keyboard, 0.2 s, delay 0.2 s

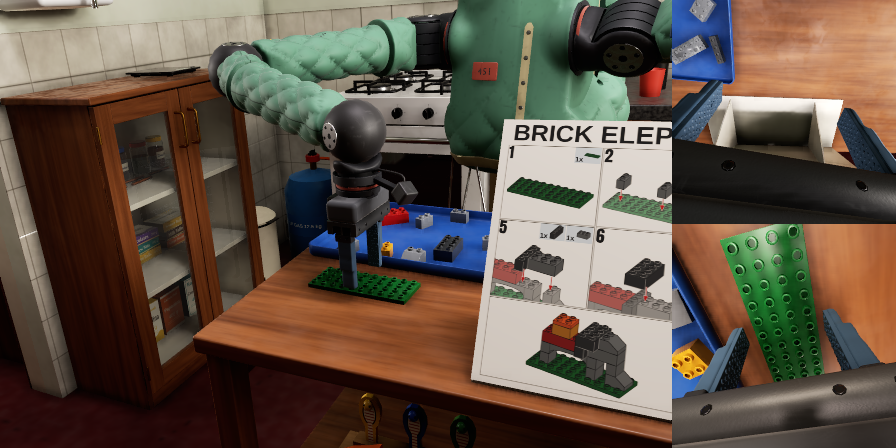R 15 369 817, 0 100 0, -49 0 -87, 71. L 484 81 760, 0 100 0, 80 0 -60, 110. Camera 400, -2 34 94, 100 7 0

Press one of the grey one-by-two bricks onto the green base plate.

R> d31 r9 w14 q2 x46
